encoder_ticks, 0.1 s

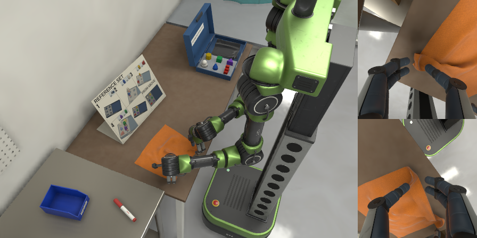R joints -67 9 88 -40 -102 -86, 312 145 52, 0 0 -100, -83 56 0, 30, tips 0 -24 145, 12 23 146, -12 23 146. L joints 36 -11 109 40 -103 87, 362 343 51, 0 0 -100, 44 -90 0, 30, tips 0 24 145, 12 -23 146, -12 -23 146. Torso joints 696. Base. Camera 48 952 1363, 25 -57 -78, -92 -40 -1
1288,2149,3048,1592,886,1073,30,0,-24,145,12,23,146,-12,23,146,2462,1923,3293,2507,879,3042,30,0,24,145,12,-23,146,-12,-23,146,696,0,0,2048

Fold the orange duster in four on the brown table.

1295,2152,3098,1584,851,1026,41,0,-31,145,12,30,146,-12,29,146,2457,1932,3340,2517,845,3097,41,0,31,145,12,-30,146,-12,-30,146,696,0,0,2048
